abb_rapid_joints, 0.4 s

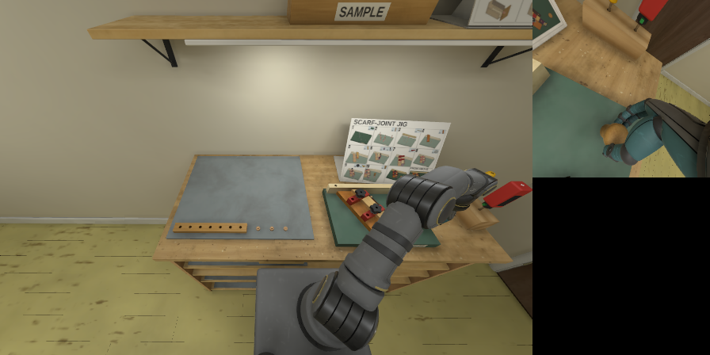R joints 38 48 -32 70 19 63 44, 346 -426 950, 18 46 -87, -32 -81 -49, 32, tips 14 17 105, 21 60 105, 6 62 105. Torso joints 575. Base. Head 0 49. Camera 18 157 1545, 66 0 -75, 0 -100 0
MoveAbsJ [37.7,47.9,-31.8,70.2,19.2,63.1,43.8], vmax, fine, tool0;
g_MoveTo 31.8;
Set_thumb [13.5,16.5,104.6];
Set_index [20.7,60.1,105.1];
Set_middle [6.2,61.8,104.8];
Set_torso [575.2];
Set_base [0.0,0.0,0.0];
Set_head [0.0,48.6];

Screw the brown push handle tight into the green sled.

MoveAbsJ [34.5,48.5,-36.2,71.2,21.1,65.7,62.7], vmax, fine, tool0;
g_MoveTo 17.2;
Set_thumb [19.1,55.6,87.5];
Set_index [17.7,40.9,99.1];
Set_middle [5.0,41.8,97.4];
